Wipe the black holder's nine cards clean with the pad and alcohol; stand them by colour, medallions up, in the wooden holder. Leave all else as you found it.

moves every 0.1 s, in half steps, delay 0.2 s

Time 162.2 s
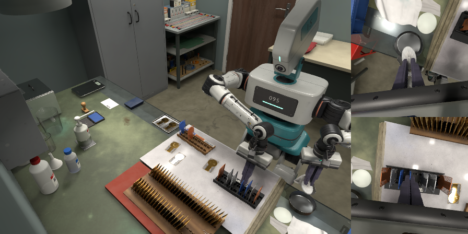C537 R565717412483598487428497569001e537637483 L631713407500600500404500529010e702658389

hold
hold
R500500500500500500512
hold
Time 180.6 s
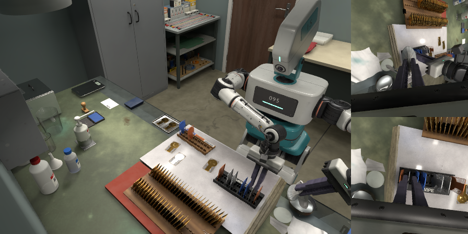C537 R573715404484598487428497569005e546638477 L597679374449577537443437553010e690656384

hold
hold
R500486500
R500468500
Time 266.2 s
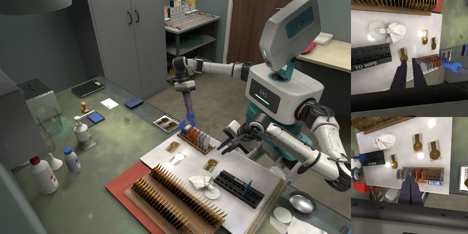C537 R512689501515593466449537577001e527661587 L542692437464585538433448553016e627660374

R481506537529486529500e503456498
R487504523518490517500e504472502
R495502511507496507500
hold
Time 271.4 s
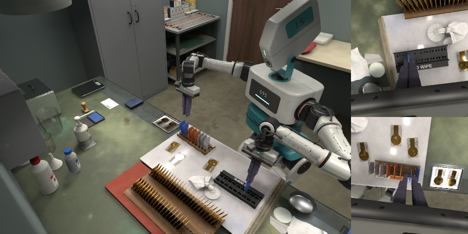C537 R508696510497599488435507576013e527652587 L569708409485598486428498569001e637659372

R521480460458522458500 L478434536524498508500
R521478460458524458500 L459462554542498516500e512494499
R520474458458522458500 L448478566552500521500e526510495
R520472461458522458500 L443482574557500525500
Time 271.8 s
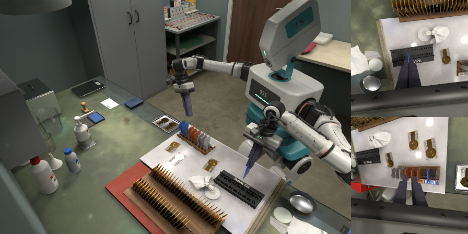C537 R512692502521589459455546577013e528658591 L566691415480598498428487568001e634653373

R517472460458522458500 L440484576560500525500
R515472461457522457503e524538537 L440482573560500525500
R515470461457522457500 L440478573560500525500
R515470464458522458500 L441476570560498525500
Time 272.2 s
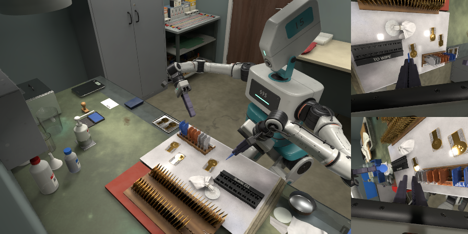C537 R516686493536562430487578562013e532667598 L554687431464585539433448553001e638657372

R513468465456522459500 L441476570562498524500
R510470467459522460500 L443474569560500525500
R507476474466518467500e526550514 L443474566560500525500
R503482483475514476500e522550504 L445474563559500523500
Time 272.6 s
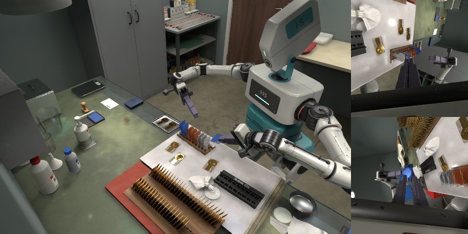C537 R519679485535523409523592533016e538676605 L541681447451552570445419522001e641665372

R502490492487508487500e513530501 L456480549547498520500
L469486533533498514500
L485492517517498508500
R502500499
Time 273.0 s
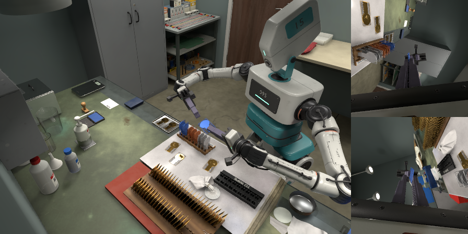C537 R520676482529504404539591516016e542685607 L530676459446514583459409489001e636679374

hold
hold
R505500489
R511500476e493516483
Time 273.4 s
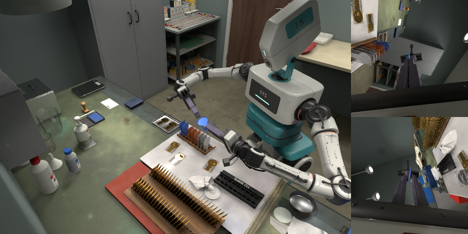C537 R520676482529504404539591516016e542685607 L529676460445509583461409484001e635683376

R515500461e490522473
R518500455
R517500460
R513500472
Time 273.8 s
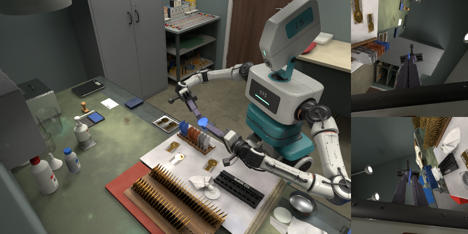C537 R522676475529505405539591516016e541688604 L529676460445509583461409484001e635683376

R507500486
hold
hold
R498500501499500498484
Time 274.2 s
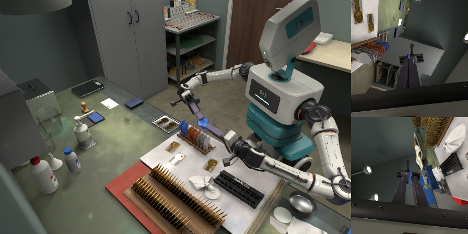C537 R525676470529505405539591516016e539689600 L529676460445509583461409484001e635683376

hold
hold
hold
hold
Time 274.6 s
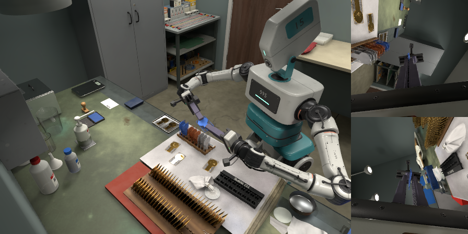C537 R525676470529504404540590516004e539689600 L529676460445509583461409484001e635683376

hold
L500500500500502500515
hold
R500498500
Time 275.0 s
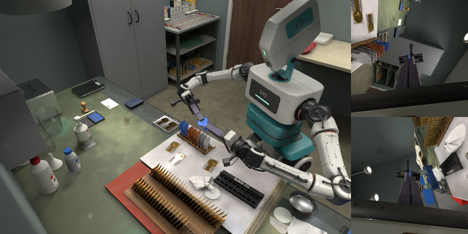C537 R525676470529504405539590516001e539689600 L529676460445509583461409484001e635683376

L501500502500500500500
hold
hold
L504500488
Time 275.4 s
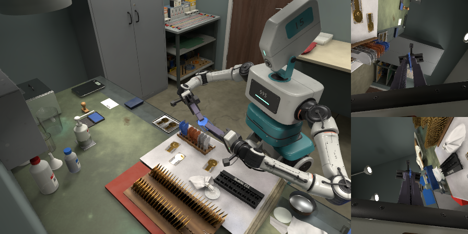C537 R525676470529504404539590516001e539689600 L529676460445509583461409484016e634683376

L512500468
L523502448497502502500e536488493
L531506439488506503500
R499504503506496506500 L533514449474514508504
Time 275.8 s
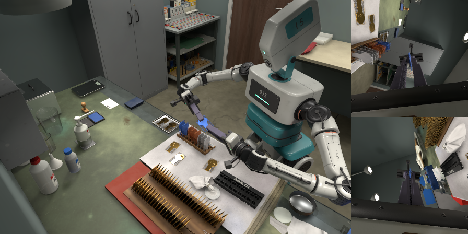C537 R525676470529504404540590516001e539689600 L531676455445509583461409484016e637683375

R498508511514492514500 L531522470460522512500
R494514523524488525500 L526528485449526514507
R491522537535482534500 L527530490445528515500
R490524543541478540500 L526530488445528515509
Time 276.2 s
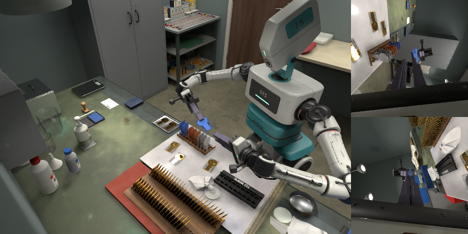C537 R524677472533513406532592524001e537687599 L538679446454525585468406510016e641678374

R485524543542478542500 L526530488446528517500
R484524544542478542500 L526528485446528517503
R483524547542478542500 L525528483445528515500
R482522548543478543500 L521524484451526513500
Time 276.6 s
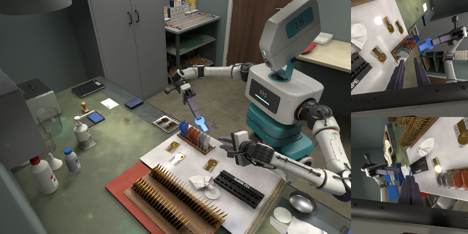C537 R521682481537550422498584554001e532675596 L544686443467555577486417553029e636674373

R482520548543478543500e482442469 L516518487462520511500
R480520549542478542500 L510512493476512507500e494486499
R478518550542478542500 Le497488499
R478516550542476542500
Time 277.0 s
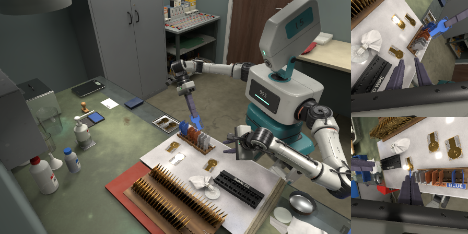C537 R517687492526582449464557574001e528663590 L548691440473575560504439579029e631670373

R477514549545476542500
R478510543539480537500
R483508533529486529500e502464492
R490506521517492518500e504466499
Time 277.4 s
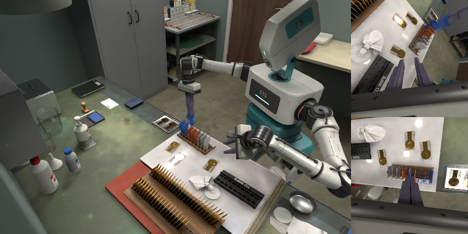C537 R512690503503598482438516577001e526654583 L548691440473576559505440580029e630668373

R497500509507496507500
hold
hold
hold
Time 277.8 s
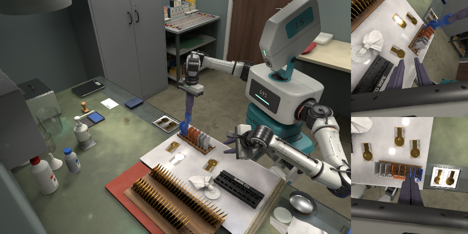C537 R510691507492599493433500574001e526648582 L548691440473576559505440580029e630668373

R500520500 L516502492497502502505
R500544500 L534504482492504503517
R502566499 L558508471488506503500
R503580501 L578512462483510504529
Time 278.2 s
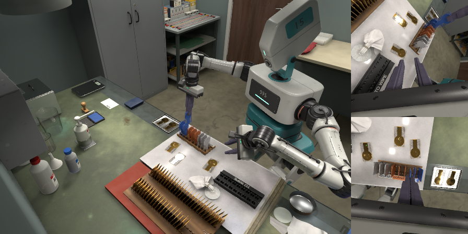C537 R510694507493599493433500574001e526649582 L550691439473577558506442581029e632668373

R503574501 L591514456480512506500
R500556500 L596514453478512507524
R500542500 L598514452479512504500
R500532500 L598514452479512504513
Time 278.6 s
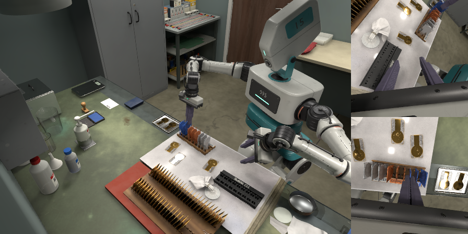C537 R511710507493599493433500574001e526656584 L568694430473583549515453587068e649665372

R500524500 L598514452479512504500
R502518499 L598516452479510504511
L594520454479510504500e620466569
Re500492500 L593528455481510503511
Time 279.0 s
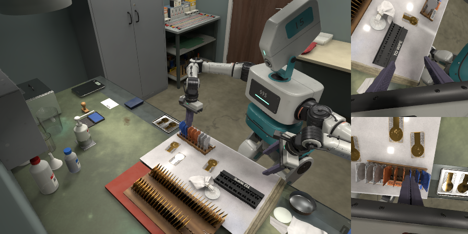C537 R511717507492599493433500574001e526660585 L589697420472589537524469592092e676657378

L590536455483510504500
L588544456483510504510
L587548454483508504500
L587548457483508504510
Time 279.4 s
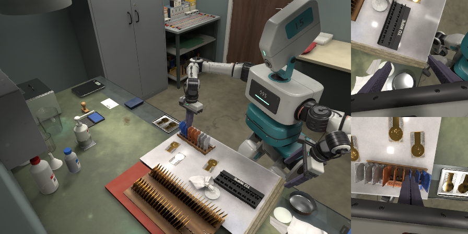C537 R511717507492599493433500574001e526659585 L610704410471592527532483593114e701651396

R500500500 L583546459483508504500
L576542462485508503503
L557532470488506501500
L537522480493504500500
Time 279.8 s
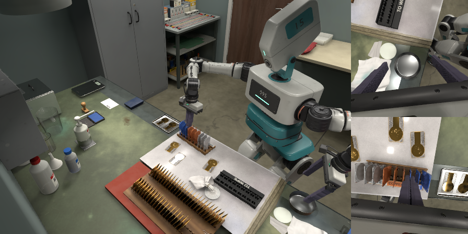C537 R511717507492599493433500574001e526659585 L628714401468593517538496593128e717651419

L519510490
hold
L500500500499500498500
hold
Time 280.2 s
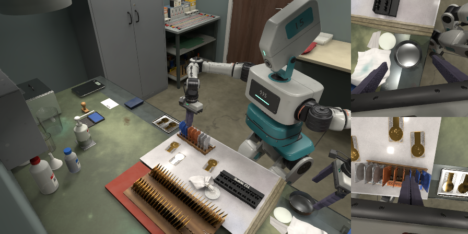C537 R511717507492599493433500574001e526659585 L635718397468594514540500592128e720653428

R500500500500500500512
hold
hold
hold
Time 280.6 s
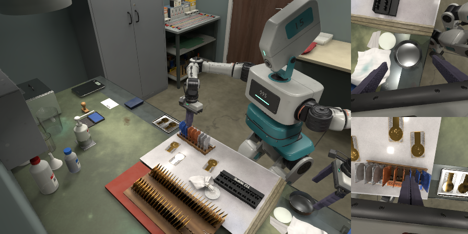C537 R511717507492599493433500574001e526659585 L635718397468594514540500592128e720652428

hold
hold
R500496500 L498502501
R500480500 L487516502
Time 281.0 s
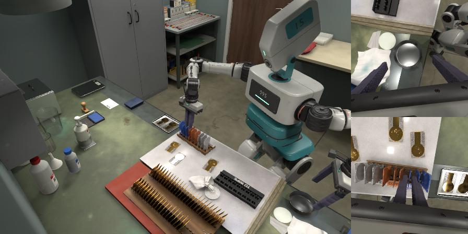C537 R511717507492599493433500574013e526659585 L635718397468594514540500592128e720652428

R500458500 L476534504
R500434500 L472550504e488508464
R500420500 L473558503e487510463
R500428500 L481558503e485506467
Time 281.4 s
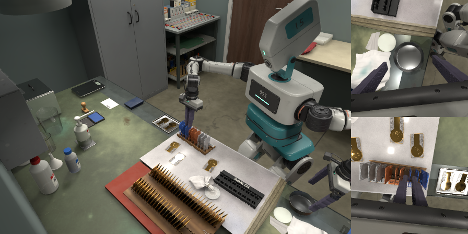C537 R511711507492599493433500574013e526658585 L632724398468594514540500592128e719652425

R500448500 L489552505e490506478
R500472500 L495540503
L497528502
L497514499
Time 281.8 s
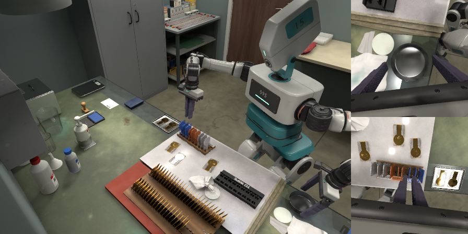C537 R511697507492599493433500574013e526651583 L628736399468594514540500592128e716654418

L500504500499500498500
hold
L500498500500500500460
L500500500500500500460
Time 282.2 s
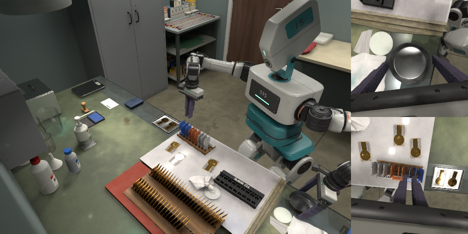C537 R511696507492599493433500574013e526651583 L627739399469594514540500592128e716654416

L500500500500498500460
hold
L500500500500500500460
L500500500500502500490
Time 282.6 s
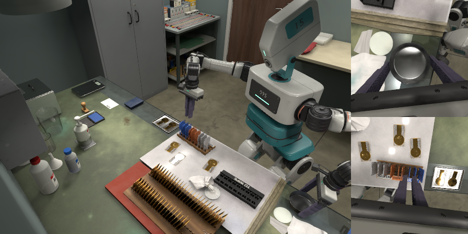C537 R511696507492599493433500574013e526651583 L627739399469594513539500592107e716654416

L500500500500500500490
L500500500500500500490
hold
hold
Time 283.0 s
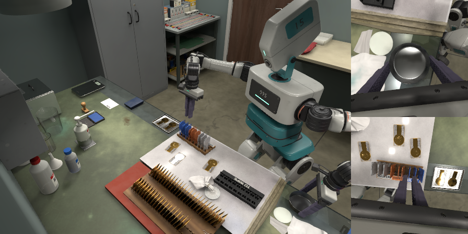C537 R511696507492599493433500574013e526651583 L627739399469594513540500592107e716654416

hold
hold
hold
R503494508500500500515 L500496500
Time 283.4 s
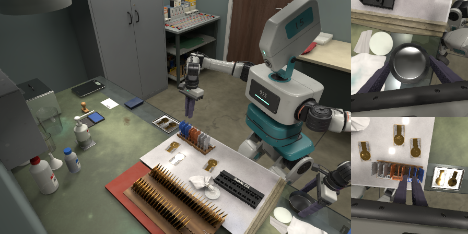C537 R511696507492599493433500574013e526651583 L627739399469594514540500592107e716654416

R506490520500500500540 L499490498
R508484533500500500540 L499482498
R510480541500500500540 L497476499500498500500
R513480544500500500540 L488468496
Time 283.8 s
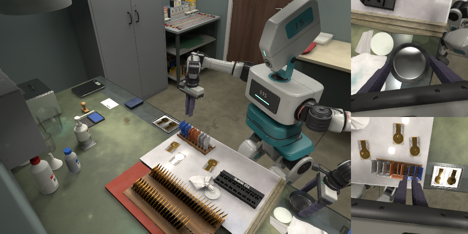C537 R511695510492599493433500574013e526650585 L627737398469594514540500592107e716654416

R512480543500500500540 L479462494500496500500
R509484535502500499540 L466456496500494500500e488508474
R507488524502500499540 L457454500500494500500
R503494512502500499524 L445452500500492500500
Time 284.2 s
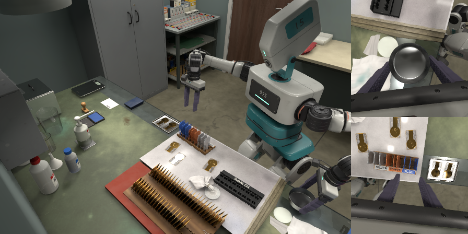C537 R514690519492599492433500574065e530650593 L624730398469594513537500593107e715653415

R501498504500500500500 L438452500500490500500
L430456503501488502500
L427458505501486502500
L428462507500484500500
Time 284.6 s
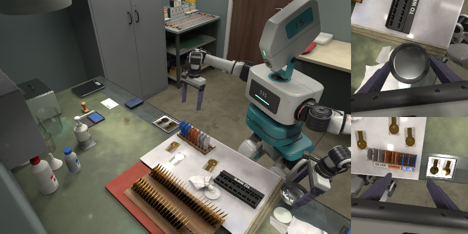C537 R515689522492599493433500574100e531650595 L611719398468594510531500595107e709654404

L426468508498482501500
L423472508499482503500
L421476504501480502500
L418480504501478502500
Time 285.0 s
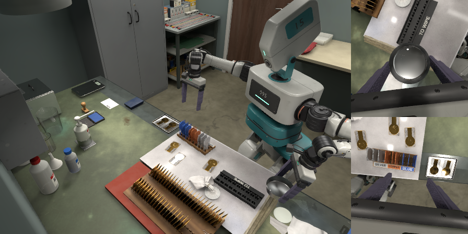C537 R515689522492599493433500574100e531650595 L595711399467594506519501598107e694655389

L417482505500476500500
L418484504500476500500
L418486504498476501500e396512470
L417484502499476503500e399504481
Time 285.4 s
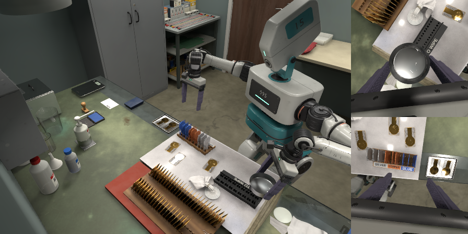C537 R515689522492599493433500574100e531650595 L577707400467594501502500600107e672659376

L417484502499476503500e400504490
L418484504500476500500e401506496
L420484503500476500500e404500504
L425486502498478501500e416496508
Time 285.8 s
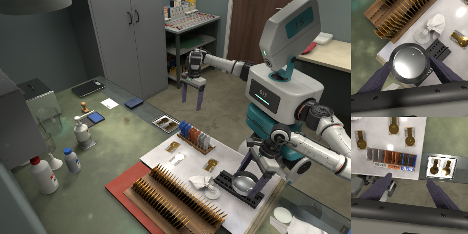C537 R515689522492599493433500574100e531649596 L559704401467594494483500599107e648661372

L435488503499480503500
L446488502499484503500
L458490502498488501500
L469492501498492501500
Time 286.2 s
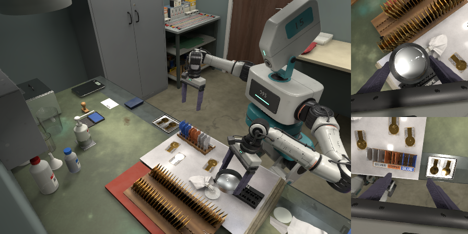C537 R514689522492599493433500574100e531649595 L543701402468594489467500594107e629661373

L479496502500494500500
L490498499
hold
hold
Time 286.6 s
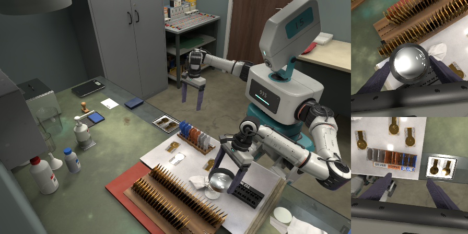C537 R514689522492599493433500574100e531649595 L537700402469594487461501592107e620660376

hold
hold
hold
hold
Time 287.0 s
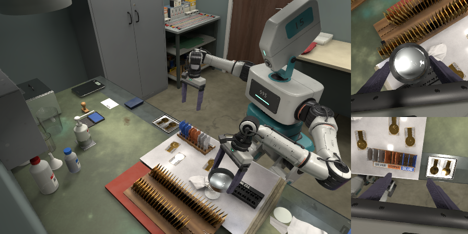C537 R515689522492599493433500574100e531649595 L537700402469594487462500592107e620660376

hold
hold
hold
B500500496
